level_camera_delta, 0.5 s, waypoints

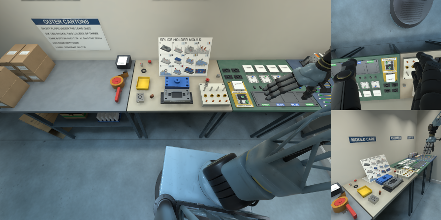R 618 514 403, 0 100 0, -99 0 14, 152, tips 0 -92 176, 30 90 178, 0 90 178, -30 90 178. Base. Camera 788, 0 86 52, 100 0 0

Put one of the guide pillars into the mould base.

R498501501 B564504582
